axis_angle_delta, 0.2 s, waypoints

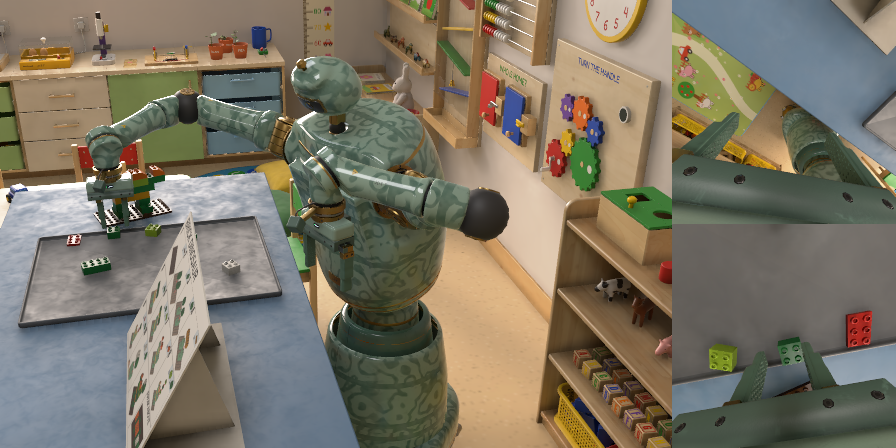R 565 -405 49, 0 1 -100, 93 -36 -1, 45. L 393 299 163, 0 0 -100, 0 -100 0, 110. Base. Camera 1141 1390 893, -52 -74 -43, -82 58 0

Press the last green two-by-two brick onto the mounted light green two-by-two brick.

right position: 0.1 -0.4 0.1; rotation: 0.21 -0.19 -0.96 0.2
left position: 0.0 0.0 0.0
base: 0.0 0.0 0.0
